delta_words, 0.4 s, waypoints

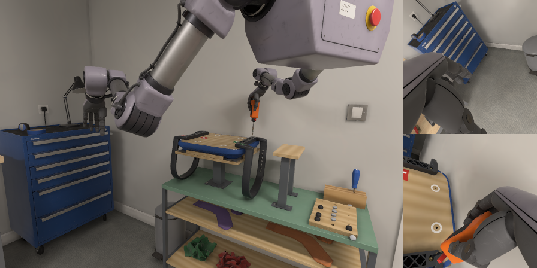R 327 70 1369, 1 100 0, -42 0 91, 33, tips 28 23 124, 23 73 126, 5 70 125, -12 64 121, -32 66 109. L -394 143 857, 0 100 0, 48 0 -88, 96, tips 15 12 123, 26 -105 124, 5 -106 125, -16 -106 122, -40 -102 103. Base. Camera 1263, 0 17 99, 100 -2 0

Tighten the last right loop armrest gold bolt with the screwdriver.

R left 1 down 3 near 4 tipaway 2 ccw 1 tipright 2 close 15t499545478i498470490m500488495r501495498l500500500 L right 0 B500500500
